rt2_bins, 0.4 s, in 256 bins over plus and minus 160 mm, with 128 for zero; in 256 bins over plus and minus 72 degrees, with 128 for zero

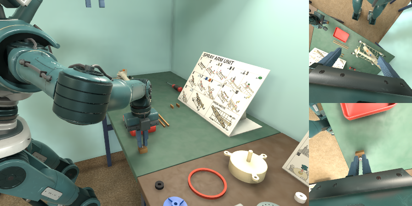R 313 -376 37, 1 -1 -100, 96 -29 1, 11. L 351 -27 493, 0 2 -100, -1 100 2, 110. Base. Camera -30 -855 466, 58 70 -42, 77 -64 0

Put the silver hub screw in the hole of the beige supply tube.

0 128 128 131 128 128 128 254 128 128 128 128 128 128 0 128 128 128
